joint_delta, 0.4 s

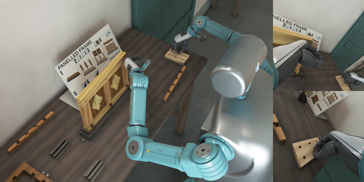R joints 45 62 -27 63 92 -63 -49, 535 -521 42, 0 0 -100, 87 50 0, 9, tips 15 35 124, 24 58 125, 7 59 125. L joints 64 4 -54 86 32 -44 93, 589 -162 230, 2 -93 -37, -100 -4 3, 4, tips 16 -37 125, 21 -56 125, 4 -56 125. Torso joints 262. Base. Camera 25 758 1239, 35 -55 -76, -85 -53 0

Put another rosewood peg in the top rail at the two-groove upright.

R508500499499497493504491t500504499i500499500m500497499 L511510495491539511475503t500500500i500500501m500493502 B500500500
